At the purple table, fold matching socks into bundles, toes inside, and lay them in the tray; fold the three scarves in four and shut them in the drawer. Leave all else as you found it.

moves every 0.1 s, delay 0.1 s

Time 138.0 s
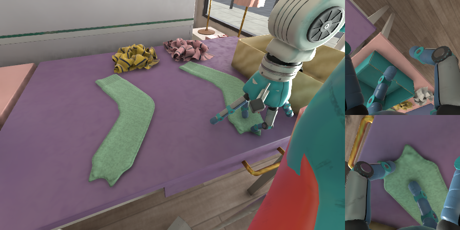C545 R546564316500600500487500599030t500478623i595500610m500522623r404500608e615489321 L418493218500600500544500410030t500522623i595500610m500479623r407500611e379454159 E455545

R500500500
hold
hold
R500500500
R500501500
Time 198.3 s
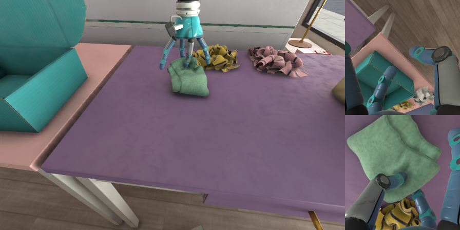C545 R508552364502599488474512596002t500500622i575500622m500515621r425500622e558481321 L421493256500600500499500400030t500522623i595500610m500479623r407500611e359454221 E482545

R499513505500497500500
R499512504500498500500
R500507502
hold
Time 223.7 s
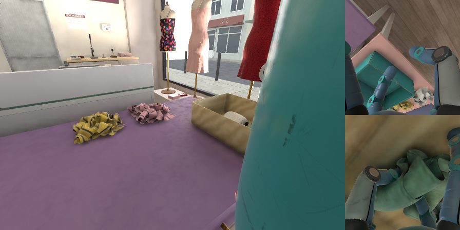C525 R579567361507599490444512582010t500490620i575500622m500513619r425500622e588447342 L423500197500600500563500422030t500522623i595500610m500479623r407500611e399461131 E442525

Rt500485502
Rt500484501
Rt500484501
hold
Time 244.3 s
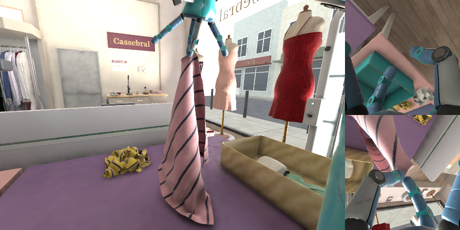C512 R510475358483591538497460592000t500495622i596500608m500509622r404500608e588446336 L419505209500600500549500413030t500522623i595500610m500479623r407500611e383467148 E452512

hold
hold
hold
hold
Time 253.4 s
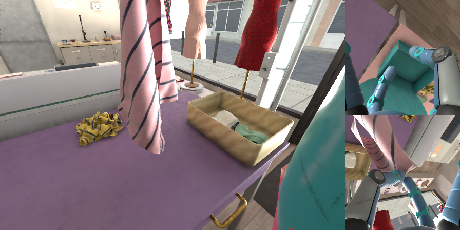C532 R482456339472587542483453587000t500495622i596500608m500509622r404500608e555439349 L420498217500600500545500411030t500522623i595500610m500479623r407500611e383459155 E452532

R482499496500495500500 L502499501 B498489478
R483498494500495501500 L502499500 B498489476
R485498494500496501500 L503499501 B497488478
R485499495500496500500 B497487477
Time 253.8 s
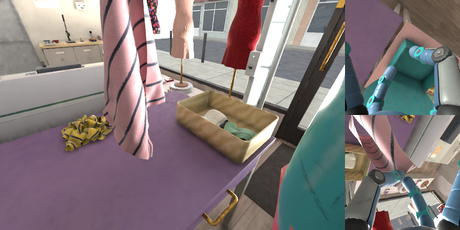C532 R474456337469587539477453585000t500495622i596500608m500509622r404500608e548439349 L420498217500600500545500411030t500522623i595500610m500479623r407500611e382459157 E452532

R485498494501496500500 L502498500 B498486476
R486498494500496500500 L502498501 B498485479
R484499495500495500500 L502499500500499500500 B497484482
R485499494500495501500 B497483481
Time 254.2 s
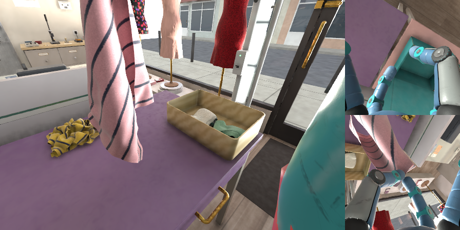C532 R467456335467587537471453584000t500495622i596500608m500509622r404500608e542439348 L421498218500600500545500411030t500522623i595500610m500479623r407500611e382460158 E452532

R489498492500496501500 L503499498 B498483481
R491498494500497500500 L503499499 B498482484
R489499495500497500500 L502499499500499500500 B498481487
R489498495500497500500 B498480487
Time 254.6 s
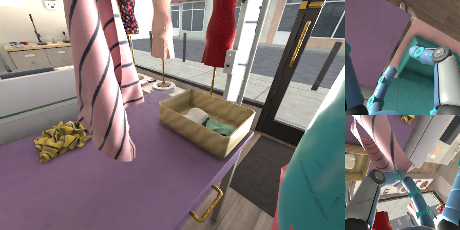C532 R461457332465587535467453582000t500495622i596500608m500509622r404500608e537439347 L422498218500600500546500411030t500522623i595500610m500479623r407500611e382460158 E452532

R492498495500497500500 L502498497 B499480489
R494498495 L503498497 B499479490
R494499497500498501500 L502499498500499500500 B499479495
R494499496500498500500 L501499497500498500500 B499478496
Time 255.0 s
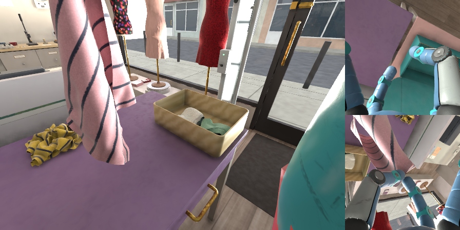C532 R457456330463587534464453581000t500495622i596500608m500509622r404500608e533439347 L422498217500600500547500412030t500522623i595500610m500479623r407500611e382459158 E452532

R496498497500498500500 L501499496
R500498496 L502498496 B500478499
R504499495 B503478499
R505499495 L501499499500499500500 B507478502
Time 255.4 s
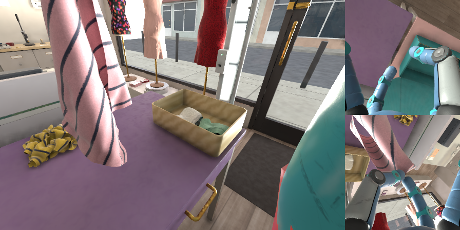C532 R456456329462587533462453580000t500495622i596500608m500509622r404500608e531440346 L422498216500600500548500412030t500522623i595500610m500479623r407500611e382459157 E452532

R504499493500499500500e502496499 L500499498 B510477510
R500499490500498500500 L500500494499498500500e498520503 B511477518
R500498487501498500500 L501499491500497500500e496570526 B511477520
R502498487500498500500 L519498508510497489500e502587539 B510477521
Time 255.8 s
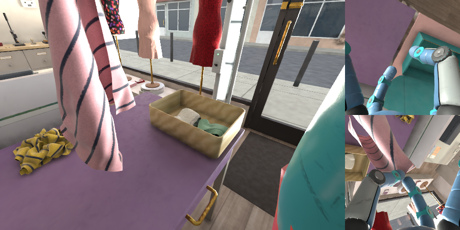C532 R457456326462587532461453579000t500495622i596500608m500509622r404500608e533438345 L423497214500600499550499413030t500522623i595500610m500479623r407500611e382462157 E452532

R502499492 L524497517513497485500e507560529 B508477521
R501499497500499500500 L516496511508498490500e506528515
R503498498 L503499499500500500500e500501501
R508497497501501500500 L476501476486503518500e492449474
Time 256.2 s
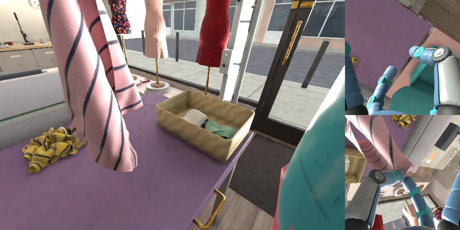C532 R457457323461587532459453578000t500495622i596500608m500509622r404500608e532438345 L430497219515598512553502415030t500522623i595500610m500479623r407500611e383488170 E452532

R512498503500503500500 L476500485487504516500e493434470
R510499506500503500500 L492499502496503504500e499455482
R505499504500502500500 L499499506e501472490
R502499500 L500499502e501482493
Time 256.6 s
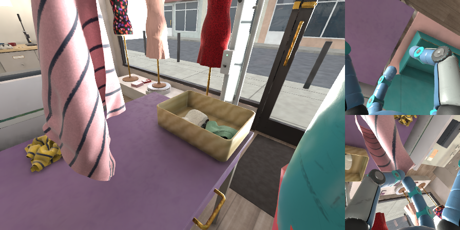C532 R460456325462586533462453579000t500495622i596500608m500509622r404500608e534438346 L422498215500600499549500413030t500522623i595500610m500479623r407500611e381468160 E452532

Le501488495
Le501490495
hold
B500500500
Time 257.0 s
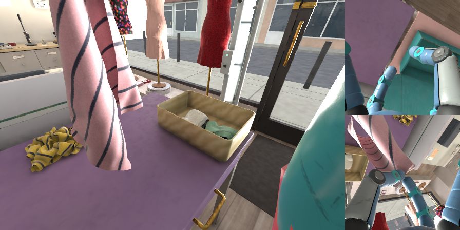C532 R461456325462586533462453579000t500495622i596500608m500509622r404500608e534438346 L422498216500600500549500413030t500522623i595500610m500479623r407500611e381461158 E452532

E509496
E532486
E560474
E579466
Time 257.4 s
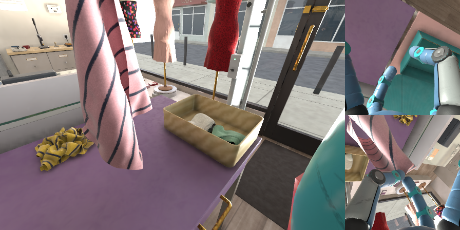C530 R468457327465586536468453582000t500495622i596500608m500509622r404500608e543439343 L421498221500600500542500409030t500522623i595500610m500479623r407500611e377462167 E456530

E578466
E556476
hold
hold
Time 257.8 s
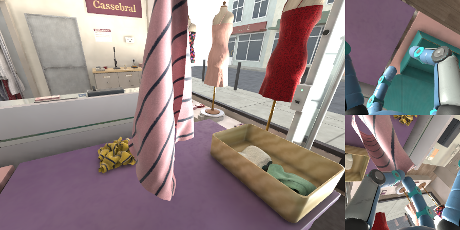C523 R499460330478586545494453588000t500495622i596500608m500509622r404500608e575441323 L423501243500600500513500401030t500522623i595500610m500479623r407500611e364464205 E474523

hold
hold
hold
hold
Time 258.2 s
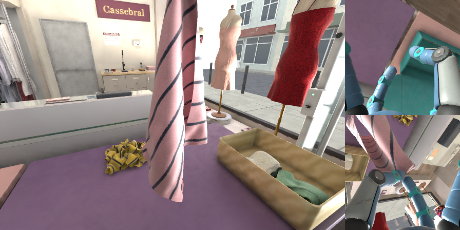C522 R501460330479586545496453588000t500495622i596500608m500509622r404500608e577442321 L423502245500600500511500401030t500522623i595500610m500479623r407500611e363465208 E475522

hold
hold
hold
hold
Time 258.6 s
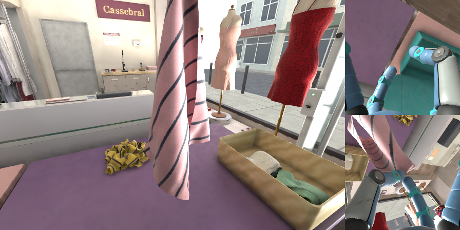C522 R501460330479586545496453588000t500495622i596500608m500509622r404500608e577442321 L423502245500600500511500401030t500522623i595500610m500479623r407500611e363465208 E475522

hold
hold
hold
hold
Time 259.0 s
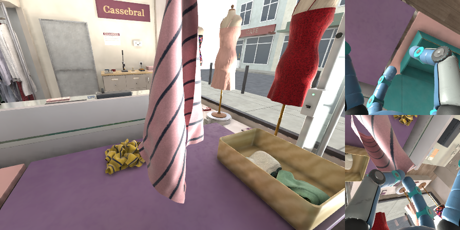C522 R501460330479586545496453588000t500495622i596500608m500509622r404500608e577442321 L423502245500600500511500401030t500522623i595500610m500479623r407500611e363465208 E475522

hold
hold
hold
hold
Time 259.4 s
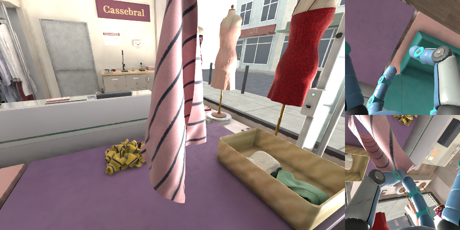C522 R501460330479586545496453588000t500495622i596500608m500509622r404500608e577442321 L423502245500600500511500401030t500522623i595500610m500479623r407500611e363465208 E475522

hold
hold
hold
hold
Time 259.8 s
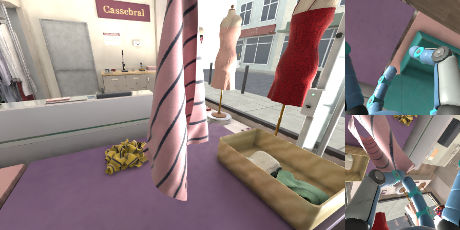C522 R501460330479586545496453588000t500495622i596500608m500509622r404500608e577442321 L423502245500600500511500401030t500522623i595500610m500479623r407500611e363465208 E475522

hold
hold
hold
hold
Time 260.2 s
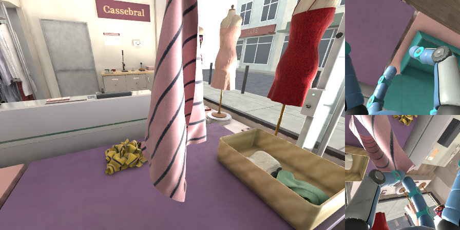C522 R501460330479586545496453588000t500495622i596500608m500509622r404500608e577442321 L423502245500600500511500401030t500522623i595500610m500479623r407500611e363465208 E475522

hold
hold
hold
hold
